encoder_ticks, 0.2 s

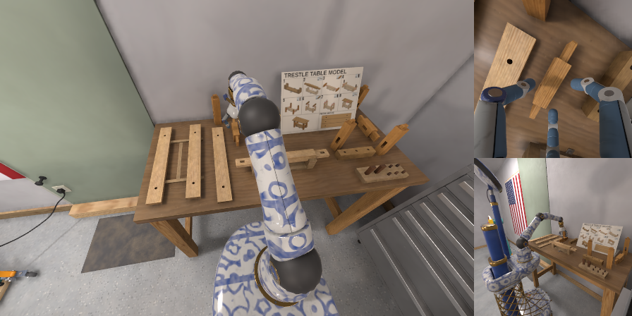R joints -12 46 -14 64 10 61 90, 684 45 75, 18 -1 -98, -2 -100 0, 65, tips 0 -40 147, 35 20 146, -35 20 147. Torso joints 474. Base. Camera 16 140 643, 63 -9 -77, -14 -99 0
1913,2568,1892,2779,2164,2741,3070,65,0,-40,147,35,20,146,-35,20,147,474,0,0,2048

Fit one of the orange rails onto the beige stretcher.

1913,2569,1893,2783,2164,2736,3069,65,0,-40,147,35,20,146,-36,20,147,474,0,0,2048
